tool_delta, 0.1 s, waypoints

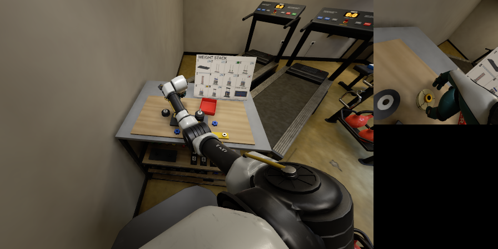R -56 551 673, 0 100 0, -6 0 100, 50, tips 15 13 125, 24 78 126, 6 78 126, -10 40 66, -21 39 60. Base. Head -28 49. Camera 1506, 0 77 64, 100 0 0

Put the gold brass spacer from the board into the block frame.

R500500512500500499491t500504500i500497500m500497500r500500500l500500500 B500500501 E505499
